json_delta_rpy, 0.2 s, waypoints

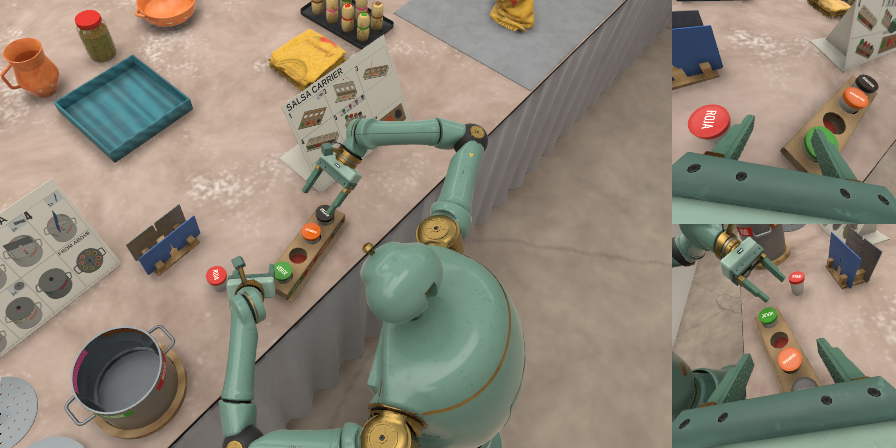R 464 -307 185, 38 67 -64, 87 -50 0, 85. L 571 -98 106, 29 -74 -61, -93 -37 0, 76. Base. Camera 178 468 1374, 16 -51 -85, -95 -30 0

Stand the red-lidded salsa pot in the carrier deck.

{"right": {"position": {"x": 0.0, "y": -0.2, "z": 0.0}}, "left": {"position": {"x": 44.8, "y": 25.7, "z": 8.1}, "rotation": {"roll": 0.9, "pitch": 0.8, "yaw": 8.0}, "grip": 0.74}}
